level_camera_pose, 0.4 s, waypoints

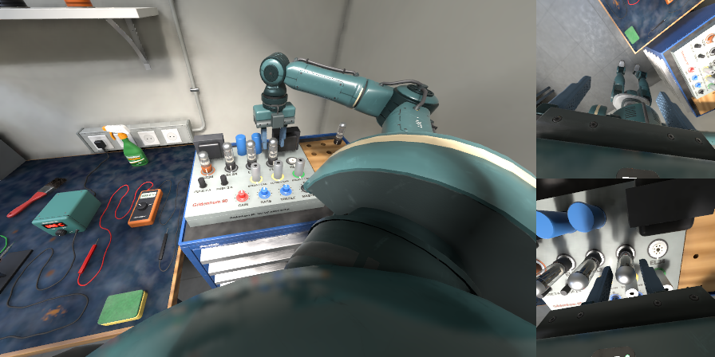R 16 321 488, 0 100 1, 97 0 25, 45. L -344 -30 25, 0 100 0, 65 0 76, 110. Base. Head -49 44. Camera 460, 0 70 71, 100 0 0
R504580372500600501597500525045 L414492256500600500565500576110 B500500500 E500500

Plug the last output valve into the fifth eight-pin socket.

R507569376500600500597500526045 L414493256 E501500
